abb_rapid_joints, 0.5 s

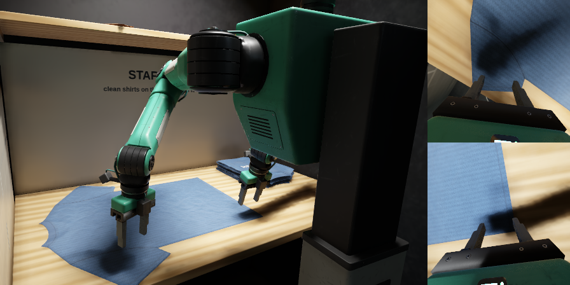R joints 61 26 -111 125 -149 84 -76, 356 -53 65, 29 3 -95, 11 -99 0, 63. L joints 87 -8 146 139 145 62 63, 231 392 83, 7 4 -100, 54 -84 0, 64. Torso joints 766. Base. Camera -488 525 493, 87 -44 -21, -44 -90 4
T_ROB_R: MoveAbsJ [61.0,26.2,-111.2,125.1,-148.7,83.9,-76.0], vmax, fine, tool0;
T_ROB_R: g_MoveTo 63.0;
T_ROB_L: MoveAbsJ [87.4,-8.5,145.8,139.4,144.6,61.9,63.4], vmax, fine, tool0;
T_ROB_L: g_MoveTo 63.8;
Set_torso [766.3];
Set_base [0.0,0.0,0.0];

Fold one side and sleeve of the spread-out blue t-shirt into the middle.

T_ROB_R: MoveAbsJ [56.6,26.0,-115.6,123.6,-158.0,83.1,-73.2], vmax, fine, tool0;
T_ROB_R: g_MoveTo 60.0;
T_ROB_L: MoveAbsJ [69.2,-15.6,146.6,135.9,158.4,72.6,73.0], vmax, fine, tool0;
T_ROB_L: g_MoveTo 60.8;
